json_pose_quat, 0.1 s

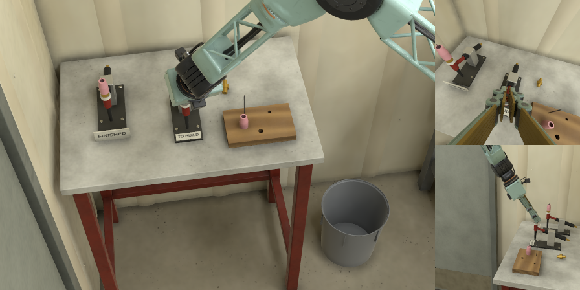R 666 766 165, 56 10 -82, 18 -98 0, 6. Camera -609 799 1593, 61 -5 -79, -13 -99 -3
{"arm": {"position": [0.666, 0.766, 0.165], "rotation": [0.028, -0.950, -0.086, -0.298], "gripper": 0.006}}

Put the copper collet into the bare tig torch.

{"arm": {"position": [0.666, 0.766, 0.164], "gripper": 0.019}}
